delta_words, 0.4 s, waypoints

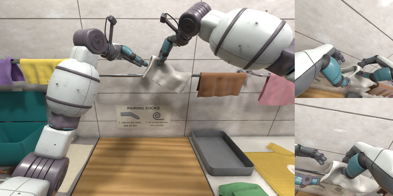R 66 77 682, -39 87 29, 12 -26 96, 3, tips 21 46 152, 30 68 154, 6 69 153. L -27 78 655, 85 48 23, 26 -1 -96, 66, tips 21 -15 153, 30 -102 155, 6 -101 154. Base. Head 0 22. Camera 1449, 0 37 93, 100 0 0

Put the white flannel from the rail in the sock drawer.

R right 0 tipaway 0 close 3t502507498i500497499m500500500 L right 40 down 24 away 8 tipaway 0 open 1t500500500i500499500m500500500 B500500500 E500501
